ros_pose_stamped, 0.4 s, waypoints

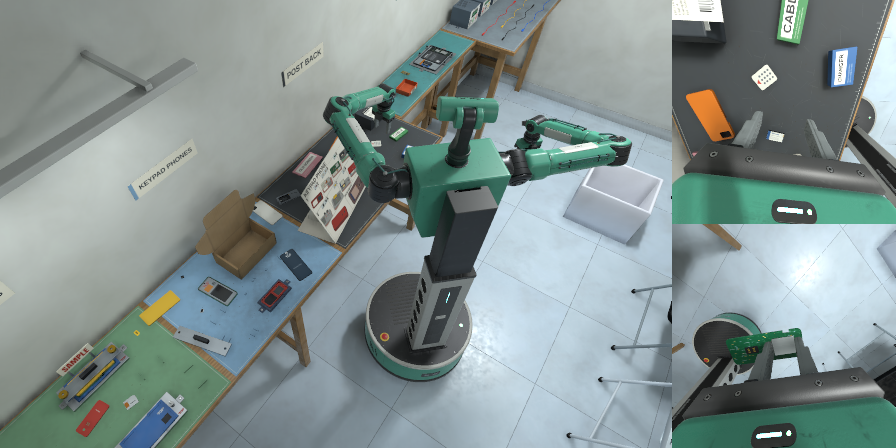R 415 -533 116, 0 1 -100, 12 -99 -1, 32. L 697 99 165, 0 0 -100, -79 -61 0, 63. Base. Camera -985 559 1622, 61 -8 -79, -15 -99 -2
right_pose: {position: {x: 0.4151, y: -0.5332, z: 0.1159}, orientation: {x: -0.998, y: -0.059, z: 0.001, w: 0.003}}
right_gripper: {position: 0.0316}
left_pose: {position: {x: 0.6968, y: 0.0985, z: 0.1650}, orientation: {x: 0.896, y: -0.443, z: 0.002, w: 0.000}}
left_gripper: {position: 0.0626}
base: {forward: 0.0000, left: 0.0000, turn_left: 0.000}

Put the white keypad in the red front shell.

right_pose: {position: {x: 0.4150, y: -0.5331, z: 0.1160}, orientation: {x: -0.998, y: -0.059, z: 0.001, w: 0.004}}
right_gripper: {position: 0.0301}
left_pose: {position: {x: 0.7500, y: 0.1066, z: 0.0858}, orientation: {x: 0.988, y: -0.153, z: 0.002, w: 0.000}}
base: {forward: -0.0001, left: 0.0000, turn_left: 0.000}
